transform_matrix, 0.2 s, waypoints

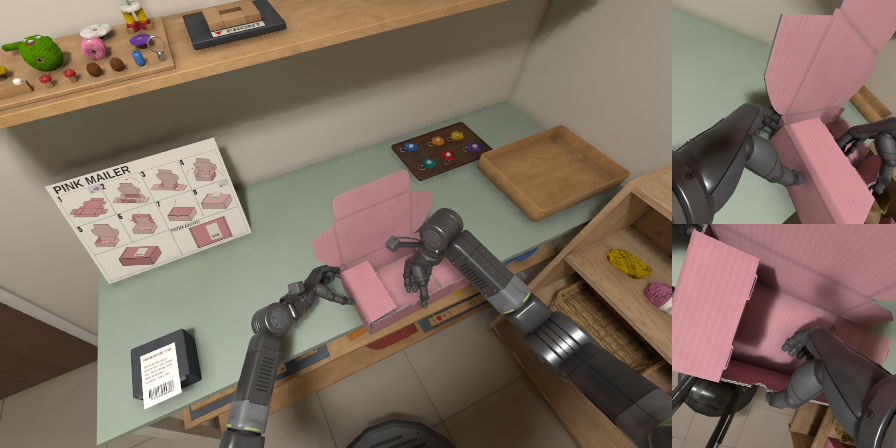R 453 -131 863, -64 14 -76, 76 -4 -65, 71, tips 15 4 124, 21 90 125, 4 90 125, -13 91 121, -27 91 109. L 530 34 872, -15 -89 -43, -99 10 14, 83, tips 13 3 125, 21 -96 125, 4 -95 125, -12 -95 121, -28 -96 107. Base. Camera 169 130 1640, 58 -13 -80, -28 -96 -4
right matrix: 0.116 0.761 -0.638 0.453 0.990 -0.035 0.137 -0.131 0.082 -0.647 -0.758 0.863; gripper: 0.071; thumb: 0.015 0.004 0.124; index: 0.021 0.090 0.125; middle: 0.004 0.090 0.125; ring: -0.013 0.091 0.121; little: -0.027 0.091 0.109
left matrix: 0.082 -0.985 -0.150 0.530 -0.447 0.098 -0.889 0.034 0.891 0.140 -0.433 0.872; gripper: 0.083; thumb: 0.013 0.003 0.125; index: 0.021 -0.096 0.125; middle: 0.004 -0.095 0.125; ring: -0.012 -0.095 0.121; little: -0.028 -0.096 0.107
base: 0.000 0.000 0.000

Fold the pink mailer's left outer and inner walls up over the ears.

right matrix: 0.119 0.745 -0.656 0.449 0.990 -0.037 0.137 -0.133 0.078 -0.666 -0.742 0.856; gripper: 0.076; thumb: 0.016 0.005 0.125; index: 0.021 0.092 0.125; middle: 0.003 0.098 0.126; little: -0.028 0.092 0.108
left matrix: 0.127 -0.987 -0.099 0.521 -0.431 0.035 -0.902 0.033 0.893 0.157 -0.421 0.872; gripper: 0.062; thumb: 0.015 -0.012 0.127; index: 0.020 -0.086 0.126; middle: 0.004 -0.090 0.125; ring: -0.012 -0.089 0.121; little: -0.027 -0.091 0.109
